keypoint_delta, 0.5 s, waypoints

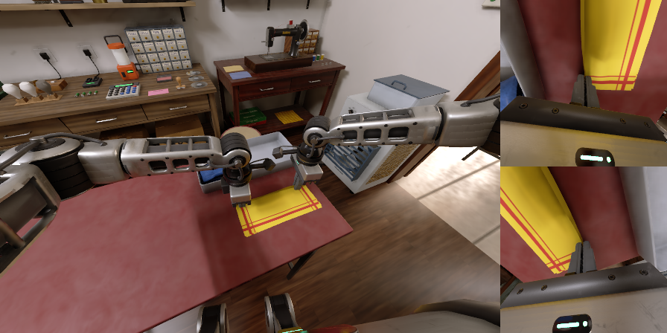R 155 442 332, -3 100 -1, -14 1 99, 2. L -25 441 268, 3 100 2, 14 1 -99, 2. Base. Camera 456, 0 73 69, 100 0 0

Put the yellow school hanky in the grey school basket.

R499456503498500504500500495 L499456504499499504500500495 B500500500
